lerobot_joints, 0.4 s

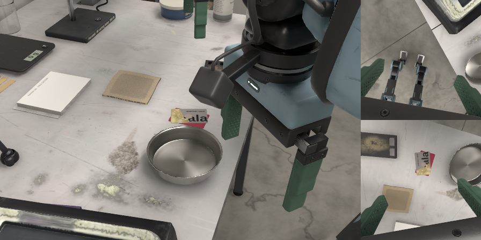R joints 55 120 -10 125 -56 91 -138, 301 -431 241, -1 1 -100, 29 96 0, 110. L joints 144 8 -88 88 116 -97 82, 431 -27 263, 0 0 -100, 0 -100 0, 110. Torso joints 400. Camera 647 211 567, -35 -70 -63, -90 44 1
{"right_j1.pos": 55.0, "right_j2.pos": 120.2, "right_j3.pos": -9.9, "right_j4.pos": 125.4, "right_j5.pos": -56.0, "right_j6.pos": 90.8, "right_j7.pos": -137.7, "right_grip.pos": 100, "left_j1.pos": 143.8, "left_j2.pos": 8.3, "left_j3.pos": -87.5, "left_j4.pos": 88.1, "left_j5.pos": 116.3, "left_j6.pos": -96.7, "left_j7.pos": 82.1, "left_grip.pos": 100, "t1.pos": 400.4}

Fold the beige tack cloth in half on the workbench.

{"right_j1.pos": 52.7, "right_j2.pos": 115.7, "right_j3.pos": -23.2, "right_j4.pos": 119.0, "right_j5.pos": -67.2, "right_j6.pos": 83.2, "right_j7.pos": -134.2, "right_grip.pos": 100, "left_j1.pos": 143.9, "left_j2.pos": 8.2, "left_j3.pos": -87.5, "left_j4.pos": 87.9, "left_j5.pos": 116.3, "left_j6.pos": -96.8, "left_j7.pos": 82.0, "left_grip.pos": 100, "t1.pos": 399.8}
